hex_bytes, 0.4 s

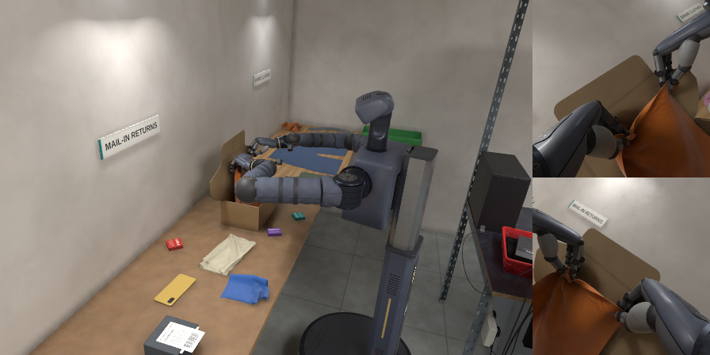R -55 681 1775, -66 74 -8, -74 -67 -8, 0, tips 15 46 123, 22 53 126, 2 47 126, -12 47 122, -28 49 109. L -110 694 1633, -47 74 48, 52 67 -53, 0, tips 13 -38 125, 21 -50 125, 4 -49 126, -13 -47 122, -28 -49 109. Base. Camera 1742, 1 41 91, 100 -3 0

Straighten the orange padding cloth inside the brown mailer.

800800800800800800FEA800800800800800800800800800800800800800800800800800807800800800FFF800800800800800800800800800800800800800800800800800800
